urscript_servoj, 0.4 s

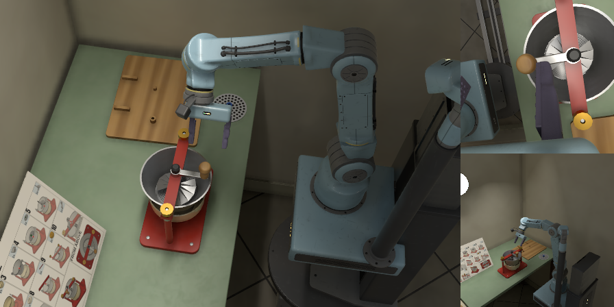R joints -12 6 -9 98 -113 -92 -68, 463 150 321, 0 62 -79, 100 -1 0, 66. Torso joints 401. Base. Camera 324 932 1473, 4 -55 -84, -99 -13 4
servoj([-0.2130, 0.1029, -0.1503, 1.7087, -1.9674, -1.6024, -1.1904])
rq_move(22)
set_torso([0.401])
set_base([0.000, 0.000, 0.0000])

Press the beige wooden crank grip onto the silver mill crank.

halt
